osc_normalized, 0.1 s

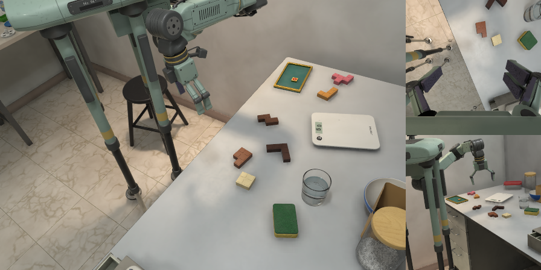R 158 -417 288, 12 -8 -99, 19 -98 10, 120. Base. Camera -22 -1112 872, 19 68 -71, 92 -38 -12

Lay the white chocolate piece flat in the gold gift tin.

[0.000, 0.000, 0.000, 0.000, 0.000, 0.000, -1.00, 0.082, 0.027, -0.005]
